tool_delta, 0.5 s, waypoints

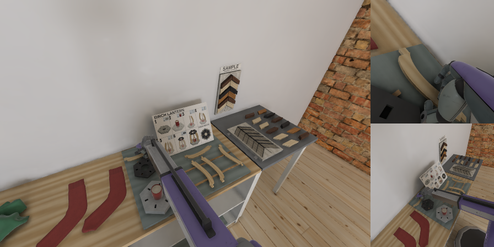R -302 857 769, 0 100 0, -69 0 72, 22, tips 16 19 106, 16 76 105, 7 36 86, -9 31 78, -18 32 70. Base. Head -27 37. Camera 869, 0 60 80, 100 0 0

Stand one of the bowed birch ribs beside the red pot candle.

R500500502500500500493t501504498i501495500m500500500r500500500l500500500 B500500500
